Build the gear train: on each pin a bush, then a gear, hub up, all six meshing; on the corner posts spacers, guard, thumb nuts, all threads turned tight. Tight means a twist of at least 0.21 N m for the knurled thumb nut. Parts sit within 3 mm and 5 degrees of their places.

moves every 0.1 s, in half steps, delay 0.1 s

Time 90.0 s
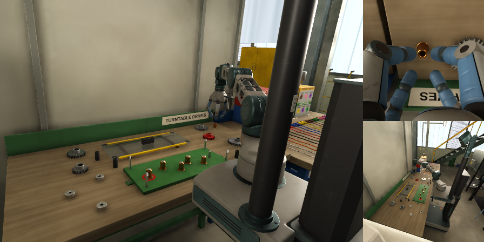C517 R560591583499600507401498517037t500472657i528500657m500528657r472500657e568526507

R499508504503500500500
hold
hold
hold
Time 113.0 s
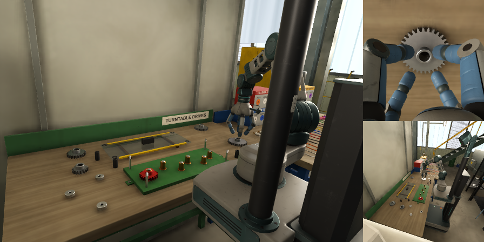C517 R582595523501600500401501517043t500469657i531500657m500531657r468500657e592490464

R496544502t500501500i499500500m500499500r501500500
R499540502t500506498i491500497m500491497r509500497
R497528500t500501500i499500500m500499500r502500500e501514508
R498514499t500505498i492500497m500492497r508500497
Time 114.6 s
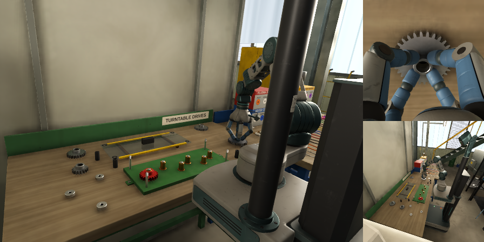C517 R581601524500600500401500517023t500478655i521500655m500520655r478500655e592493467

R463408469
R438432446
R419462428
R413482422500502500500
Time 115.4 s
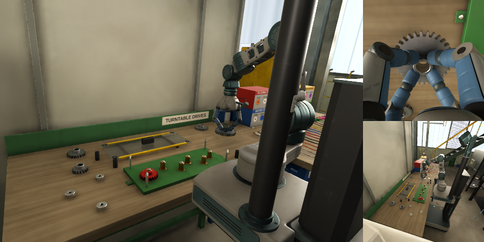C517 R557583501500600501402500519023t500478655i521500655m500520655r478500655e588482446

R412498421
R412496421
R412496421
R412496421
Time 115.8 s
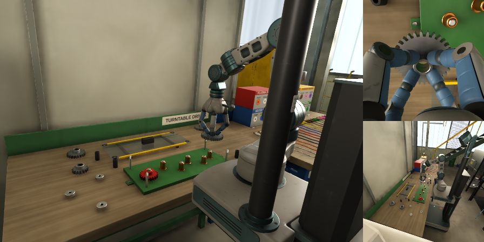C517 R538583485500600501402499520023t500478655i521500655m500520655r478500655e584481443

R412498421498502499500
R412496421
R412496421499502502500e453508504
R413496419e448510500
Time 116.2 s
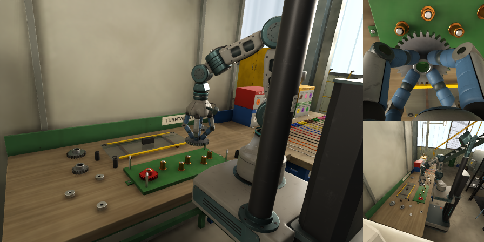C517 R520583468500600500402500521023t500478655i521500655m500520655r478500655e577481444

R414496420
R410496422
R414496425
R423496429499502502500
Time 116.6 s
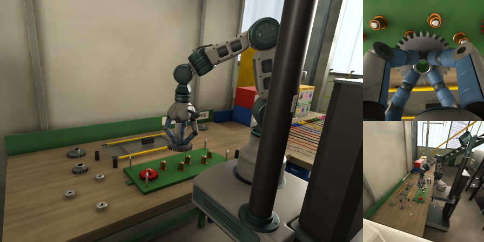C517 R502583452500600500402500521023t500478655i521500655m500520655r478500655e564482444

R442496447
R463496466
R483496486
hold
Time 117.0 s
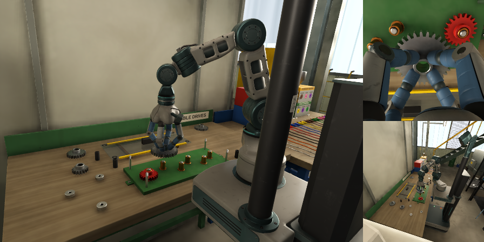C517 R489583440500600500403500522023t500478655i521500655m500520655r478500655e553484443

hold
hold
hold
hold
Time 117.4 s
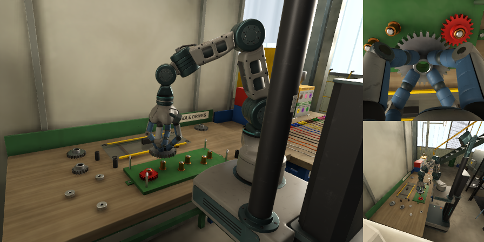C517 R489583439499600500403499522023t500478655i521500655m500520655r478500655e553484442

hold
R503494500
hold
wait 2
R502506501
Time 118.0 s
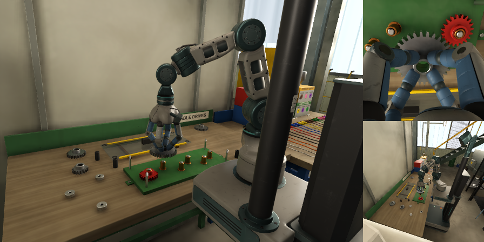C517 R489583439499600500403499522023t500478655i521500655m500520655r478500655e553484443

R503518500
R503532500501500498500
R501540498
R501536498
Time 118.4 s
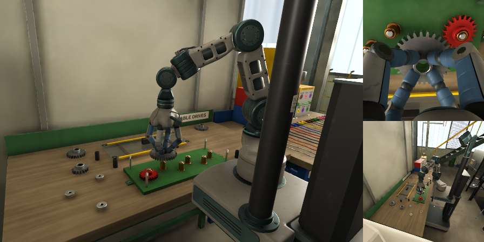C517 R489587439500600500403500522023t500478655i521500655m500520655r478500655e551485442

R501526498
R501524498
R501526498
R500526500t500518491m500472483r529499482
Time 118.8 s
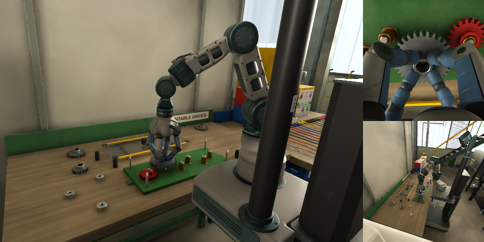C517 R489595439500600500403500522023t500478655i521500655m500520655r478500655e547486442

R500520500e492512497
hold
hold
R502498501
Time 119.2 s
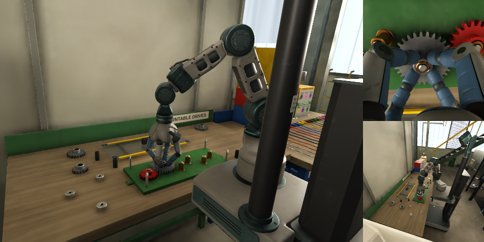C517 R489599439500600500403500522023t500478655i521500655m500520655r478500655e545488442

hold
hold
R500500500500498500500t500509496i484500492m500485493r516500492
Rt500499500i499500500m500499500r501500500
Rt500498500i502500500m500502500r498500500
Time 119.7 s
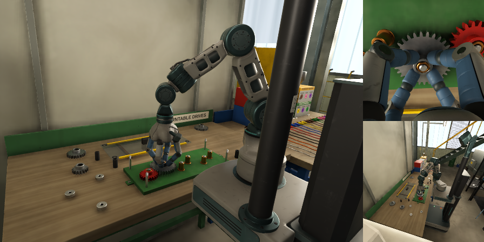C517 R489599439500600500402500522023t500478655i521500655m500520655r478500655e545488442

R500496500500502500500t500496500i504500500m500504500r496500500
R500486500
R503468500
R512444504t500498501i503500501m500504501r498500501
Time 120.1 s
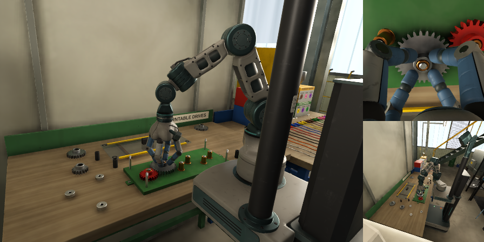C517 R489597439500600500403500522031t500474655i525500655m500524655r474500655e546488442

R526426511t500495501i506500501m500507501r495500501
R556436527500498500500t500494502i507500502m500508502r494500502
R584460540r494500501
R601484547500498497500t500497501i504500501m500504501r496500501
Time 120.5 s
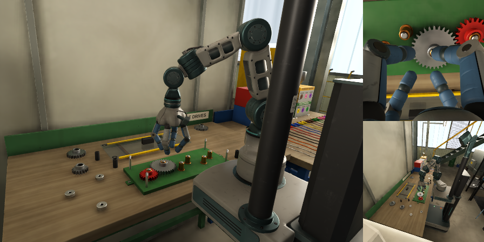C517 R497585443499600500402499522042t500469657i531500657m500530657r470500657e558483442

R603494548
R603500548
R605500549t500499500
R605500549501498498500
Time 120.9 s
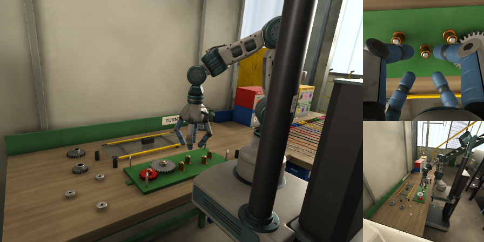C517 R519583453500600500402500521047t500467657i533500657m500533657r467500657e577481442

R603500548
R603500548
R603498548
R603498548e539498452
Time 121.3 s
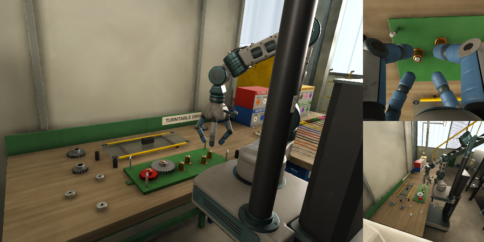C517 R540583463500600500402500520048t500466657i533500657m500533657r467500657e593480435

R602500550501498498500e527498455
R606500548
R604500551
R604500551
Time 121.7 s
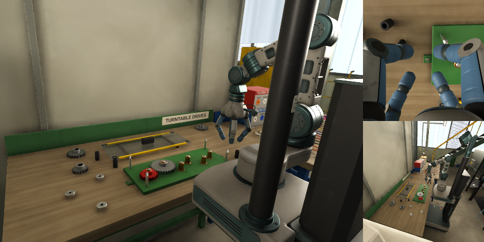C517 R562583473500600500402500519048t500466657i533500657m500533657r467500657e600480427

R603500548501498498500
R603504548
R600512549
R594528544
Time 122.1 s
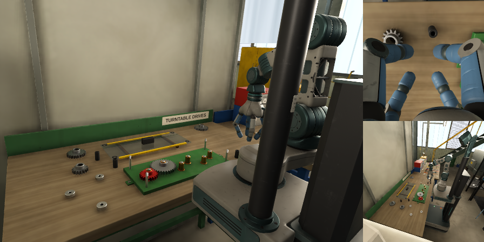C517 R583584483500600500402500518048t500466657i533500657m500533657r467500657e602480425

R578540538501498498500
R549542525
R521536512
R503522502
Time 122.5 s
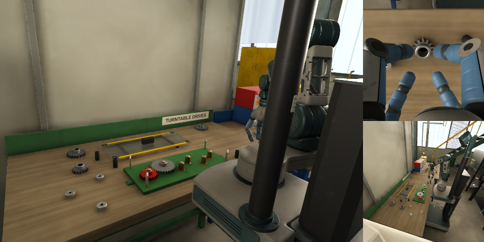C517 R597591490500600500401500517048t500466657i533500657m500533657r467500657e603481433

hold
hold
hold
hold
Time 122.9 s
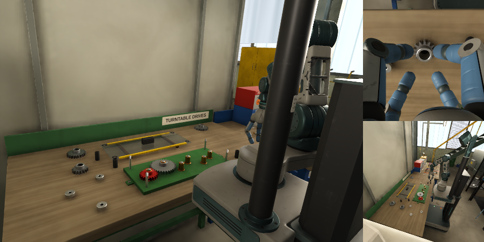C517 R597593490500600500401500517048t500466657i533500657m500533657r467500657e603482435

hold
R497500500
hold
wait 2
R500510500t500505500i495500500m500495500r504500500
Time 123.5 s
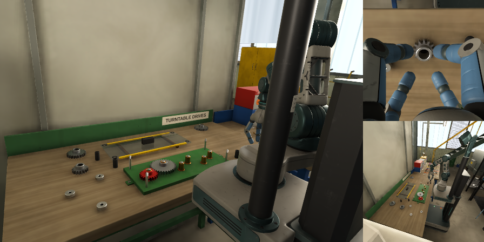C517 R597593490500600500401500517048t500466657i533500657m500533657r467500657e603482435

R501524498
R501538498499500502500r504500500
R500544497t500501500i499500500m500499500r501500500
R498538499t500506498i490500497m500490497r510500497
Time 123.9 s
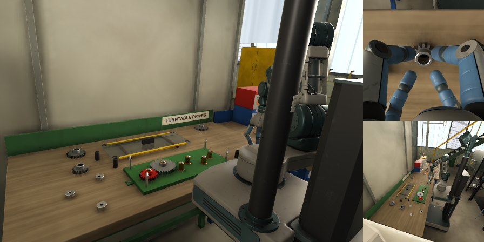C517 R597599490500600500401500517039t500471657i529500657m500529657r471500657e602483438

R500526500t500502500i498500500m500498500r502500500
R500514500t500506497i490500496m500490496r509500496e503508507
Rt500498501i502500501m500502501r497500501
Ri503500501m500503501r498500501
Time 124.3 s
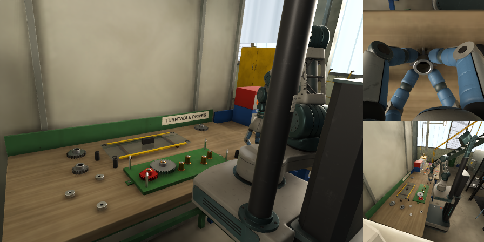C517 R597604490500600500401500517029t500475656i523500656m500523656r476500655e602484442

Rt500500502r495500502
R500500500t500503501
hold
Rt500505500
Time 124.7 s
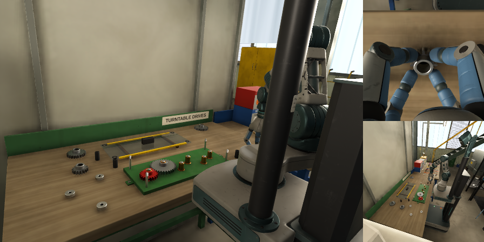C517 R597604490500600500401500517032t500475658i527500657m500526657r472500657e602485442

Rt500505500
Rt500505500
Rt500505500
Rt500504498i495500498m500495498r505500498
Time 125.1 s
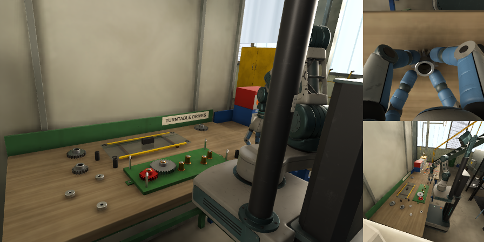C517 R597604490500600500401500517028t500480658i527500657m500527657r471500657e602485442

Rt500512493i481500491m500480491r520500491
Rt500520488i469500483m500468482r532500483
R500500500t500518490i476500488m500472486r523500488
Rt500516491i478500489m500474487r521500489
hold
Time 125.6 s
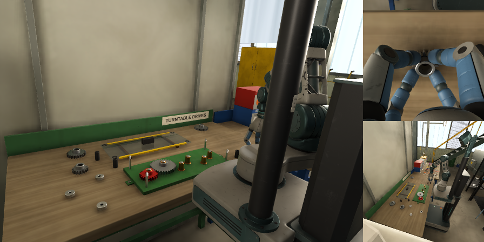C517 R597604490500600500401500517026t500481657i523500656m500527657r476500655e603485442

hold
R500488500
R500470500
R498440499
R491420496500498500500
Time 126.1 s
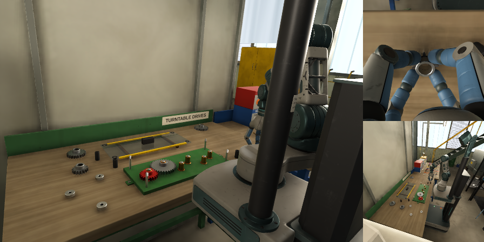C517 R597600490500600500401500517027t500481657i523500656m500527657r476500655e603484440

R465418483500496500500t500519490i475500486m500470484r525500487
R440432467498496499500t500521488i472500483m500467481r528500484
R419458455498496499500t500523486i469500480m500464478r531500481
R409480448497494500500
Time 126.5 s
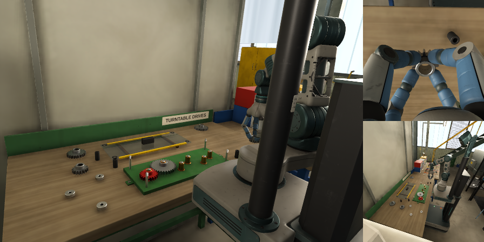C517 R589584485500600500401500515026t500481657i523500656m500527657r476500656e603480427

R404494445499494502500
R403500447499496502500
R401502445499496502500
R401500445499496502500e488500514
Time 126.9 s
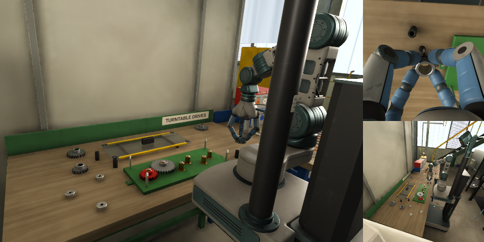C517 R569583474500600500401500511026t500481657i523500656m500527657r476500656e603480423

R403500444499496502500e482500519
R404500442499496502500e474502526
R400502447499494502500
R402502448
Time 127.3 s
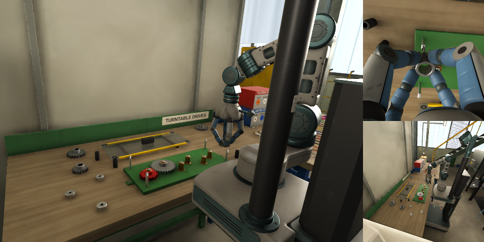C517 R549583463500600500400500508026t500481657i523500656m500527657r476500656e600480426

R403498447499496502500
R403498447499496502500
R403500447499496502500
R404500445499496502500
